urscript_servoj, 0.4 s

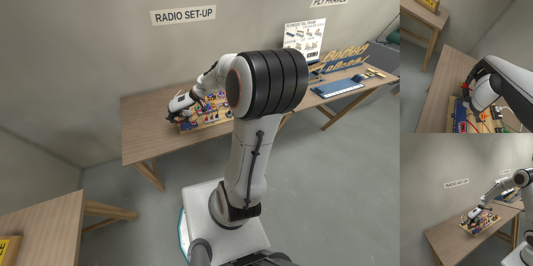R joints 4 12 116 -109 -68 86, 531 131 116, 1 10 -99, 22 97 10, 2, tips 25 50 154, 26 83 156, 9 63 90, -14 60 80, -31 60 72. Torso joints 508. Base. Camera 12 138 715, 57 -14 -81, -25 -97 0
servoj([0.0634, 0.2115, 2.0256, -1.8994, -1.1833, 1.5015])
rq_move(251)
set_thumb([0.025, 0.050, 0.154])
set_index([0.026, 0.083, 0.156])
set_middle([0.009, 0.063, 0.090])
set_ring([-0.014, 0.060, 0.080])
set_little([-0.031, 0.060, 0.072])
set_torso([0.508])
set_base([0.000, 0.000, 0.0000])

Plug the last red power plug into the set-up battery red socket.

servoj([0.0814, 0.4444, 1.7597, -2.0601, -1.4734, 1.5727])
rq_move(255)
set_thumb([0.026, 0.057, 0.151])
set_index([0.027, 0.076, 0.153])
set_ring([-0.015, 0.061, 0.080])
